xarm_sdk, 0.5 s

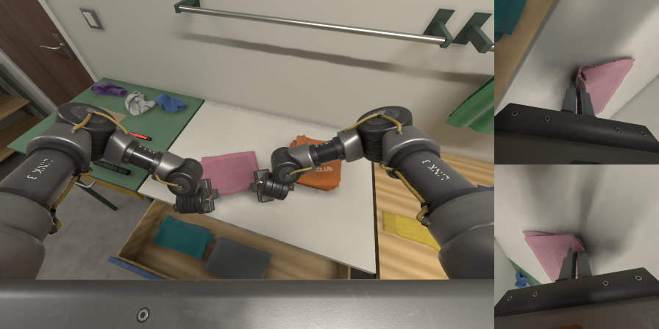R 503 -39 879, 49 19 -85, -84 -16 -52, 5. L 469 138 880, 54 -7 -84, 83 17 53, 5. Base. Head 0 54. Camera 123 0 1553, 58 0 -81, 0 -100 0
right.set_servo_cartesian([503.0, -39.3, 879.0, -148.6, 4.5, -76.1])
right.set_gripper_position(42)
left.set_servo_cartesian([468.8, 137.6, 880.2, 147.8, 8.5, 96.0])
left.set_gripper_position(37)
base.move(0.0, 0.0, 0.0)
head.move(0.0, 54.4)

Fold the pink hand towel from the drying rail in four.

right.set_servo_cartesian([509.4, -38.1, 883.1, -149.5, 4.7, -76.2])
right.set_gripper_position(168)
left.set_servo_cartesian([475.0, 139.2, 883.3, 149.1, 8.4, 96.1])
left.set_gripper_position(149)
